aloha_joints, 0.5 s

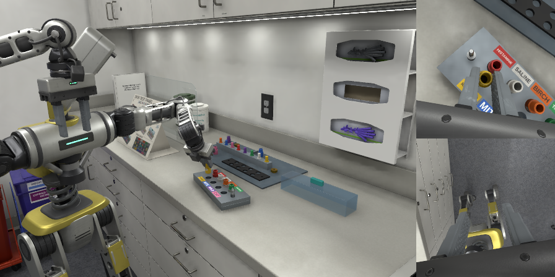R joints 151 27 -114 84 141 -105 52, 369 -135 406, 0 0 -100, 0 -100 0, 47. L joints 89 92 -95 136 63 -112 136, 268 452 94, -6 56 -83, 99 10 0, 18. Torso joints 449. Base. Camera 1080 -510 610, -61 73 -31, 77 63 -4
[1.557, 1.603, -1.666, 2.368, 1.096, -1.949, 2.378, 0.16, 2.636, 0.477, -1.988, 1.465, 2.466, -1.827, 0.902, 0.42, 0.449, 0.000, 0.000, 0.000]

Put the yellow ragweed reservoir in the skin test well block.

[1.519, 1.604, -1.668, 2.362, 1.071, -1.919, 2.386, 0.00, 2.636, 0.477, -1.988, 1.463, 2.466, -1.827, 0.902, 0.42, 0.448, 0.000, 0.000, 0.000]
